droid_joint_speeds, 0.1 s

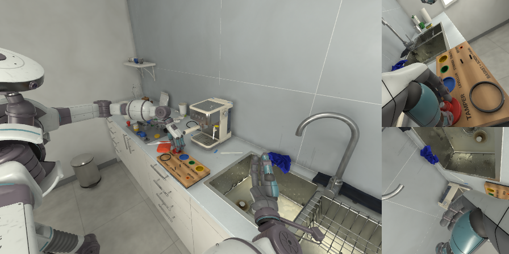R joints 115 91 -111 89 25 54 -117, 682 -590 325, 52 48 70, 47 53 -71, 36, tips 21 30 153, 34 86 155, 9 86 155. L joints 96 37 -81 93 95 -56 -30, 723 10 64, -1 -1 -100, -18 98 0, 19, tips 21 -38 153, 34 -77 154, 9 -77 154. Torso joints 488. Base. Camera 217 -811 696, 55 71 -45, 77 -63 -5

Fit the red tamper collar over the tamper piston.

[0.00, 0.00, 0.00, 0.00, 0.00, 0.00, 0.00, 0.70, 0.000, 0.000, 0.000, 0.000, 0.000, 0.000, 0.000, 0.000, 0.000, 0.00, 0.00, 0.00, -0.01, 0.00, 0.00, -0.01, 0.84, 0.001, 0.022, -0.002, -0.006, -0.018, 0.000, 0.001, -0.020, -0.002, 0.000, 0.000, 0.000, 0.00]
